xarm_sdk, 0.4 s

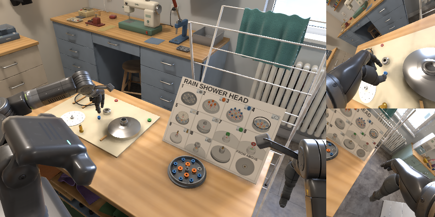R 556 -275 256, 0 0 -100, 97 24 0, 96, tips 15 -12 123, 21 106 124, 4 106 125, -13 107 122, -28 104 102. L 486 530 85, 0 0 -100, -74 -67 0, 16, tips 15 -26 124, 15 -70 126, 6 -44 74, -10 -40 66, -22 -39 60. Base. Camera 61 -323 748, 57 58 -58, 73 -68 3
right.set_servo_cartesian([556.4, -275.0, 255.5, -179.9, 0.0, 103.6])
right.set_gripper_position(850)
right.move_thumb(14.9, -12.0, 123.1)
right.move_index(21.1, 105.6, 124.2)
right.move_middle(4.0, 106.3, 125.3)
right.move_ring(-12.5, 106.7, 121.6)
right.move_little(-28.1, 104.4, 102.2)
left.set_servo_cartesian([486.4, 530.2, 84.6, 179.7, 0.1, -47.9])
left.set_gripper_position(138)
left.move_thumb(14.6, -26.0, 124.3)
left.move_index(15.2, -69.6, 125.8)
left.move_middle(6.1, -43.5, 74.2)
left.move_ring(-9.9, -39.8, 66.2)
left.move_little(-21.6, -38.7, 59.6)
base.move(0.0, 0.0, 0.0)

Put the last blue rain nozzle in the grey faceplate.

right.set_servo_cartesian([556.6, -275.1, 255.3, -179.9, 0.0, 103.6])
left.set_servo_cartesian([482.7, 549.7, 50.3, 179.9, 0.1, -45.3])
left.set_gripper_position(137)
left.move_thumb(14.6, -25.5, 124.3)
left.move_index(14.5, -69.9, 125.6)
left.move_middle(6.0, -43.5, 74.5)
left.move_ring(-10.0, -39.9, 65.5)
left.move_little(-21.3, -39.1, 59.3)
base.move(-0.1, -0.1, 0.0)
